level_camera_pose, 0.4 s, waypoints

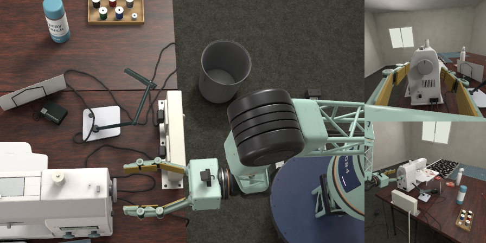R -18 1335 314, -99 10 -6, -4 20 98, 110. Camera 1566, 9 93 36, 100 -9 0
R496834328401510494496520598110

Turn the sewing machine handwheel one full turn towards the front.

R504827329405532494501519598110
